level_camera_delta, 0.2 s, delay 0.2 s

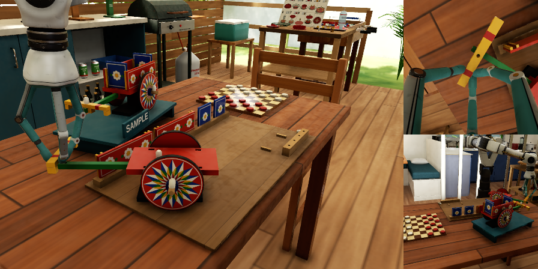R -262 298 547, -7 100 0, 100 7 3, 9, tips 0 -17 199, 5 7 196, -4 7 196. Base. Camera 410, 1 41 91, 100 -2 0

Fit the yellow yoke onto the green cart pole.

R499507501501503501491t500517495i490491494m510489494 B500500500
